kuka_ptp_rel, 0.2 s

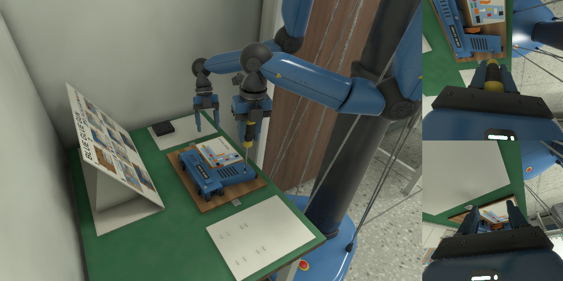R joints 28 -6 82 28 -87 -112, 366 -247 827, 9 49 -87, -98 18 0, 60. L joints -37 -3 111 0 -107 115, 346 18 969, 0 0 -100, -98 19 0, 30. Torso joints 832. Base. Camera 661 542 1432, -28 -73 -62, -93 37 -1

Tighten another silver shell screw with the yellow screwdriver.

R: PTP_REL {A1 -0.03, A2 0.06, A3 -0.09, A4 0.00, A5 0.02, A6 0.03}
L: PTP_REL {A1 0.07, A2 -0.03, A3 -0.95, A4 0.03, A5 0.92, A6 -5.68}
L: GRIP(0.0)
